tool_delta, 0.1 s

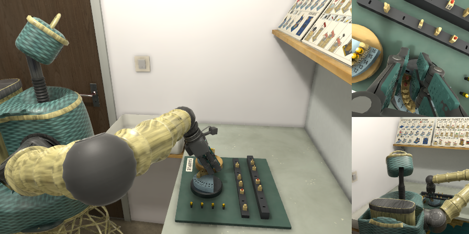R 119 560 800, 47 88 3, 3 2 -100, 16. Base. Camera 646, -1 40 91, 100 4 0

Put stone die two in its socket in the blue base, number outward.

R500500501500500500510
